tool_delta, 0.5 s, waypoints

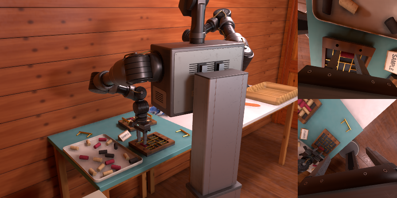R 220 414 1464, 0 100 0, 99 0 17, 110. L -51 707 1354, 0 100 0, -63 0 78, 45. Base. Camera 766, 0 32 95, 100 1 0

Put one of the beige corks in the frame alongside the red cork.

R500499500500500500500 L627474501500500532511 B500500500
